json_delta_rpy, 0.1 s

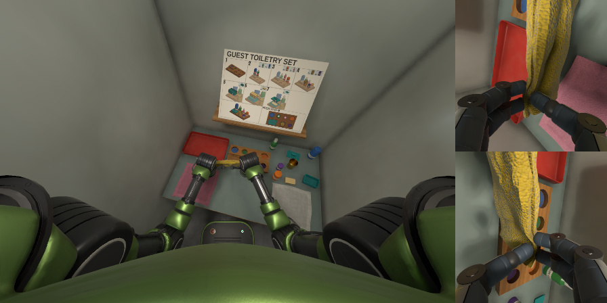R 506 -98 961, 67 1 -74, 74 1 67, 0, tips 0 -6 141, 12 11 146, -12 11 145. L 504 97 961, 67 1 -75, -75 -2 -67, 2, tips 0 7 141, 12 -13 146, -12 -12 146. Base. Head 0 60. Camera 104 -3 1808, 49 0 -87, 0 -100 0

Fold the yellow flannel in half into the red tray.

{"right": {"position": {"x": -0.6, "y": 0.5, "z": 0.3}}, "left": {"position": {"x": -0.6, "y": 0.5, "z": 0.2}, "grip": 0.00}, "base": {"forward": 15.7, "left": -1.8, "turn_left": 2.4}}
